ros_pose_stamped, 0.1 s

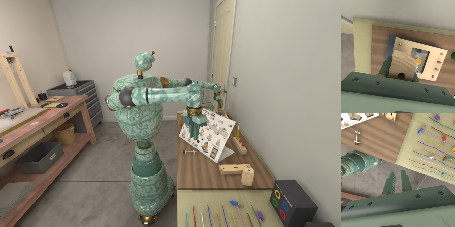R 586 -231 353, 0 0 -100, 91 -41 0, 17. L 416 725 135, 22 10 -97, 42 -91 0, 34. Base. Camera 863 -812 765, -52 75 -41, 83 55 -5
right_pose: {position: {x: 0.5860, y: -0.2309, z: 0.3532}, orientation: {x: -0.840, y: -0.543, z: -0.001, w: 0.001}}
right_gripper: {position: 0.0169}
left_pose: {position: {x: 0.4156, y: 0.7249, z: 0.1350}, orientation: {x: -0.969, y: -0.215, z: -0.122, w: 0.025}}
left_gripper: {position: 0.0337}
base: {forward: 0.0000, left: 0.0000, turn_left: 0.000}

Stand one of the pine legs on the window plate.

right_pose: {position: {x: 0.5860, y: -0.2311, z: 0.3531}, orientation: {x: -0.840, y: -0.543, z: -0.001, w: 0.001}}
left_pose: {position: {x: 0.4160, y: 0.7251, z: 0.1334}, orientation: {x: -0.969, y: -0.215, z: -0.122, w: 0.025}}
left_gripper: {position: 0.0235}
base: {forward: 0.0000, left: -0.0001, turn_left: 0.000}
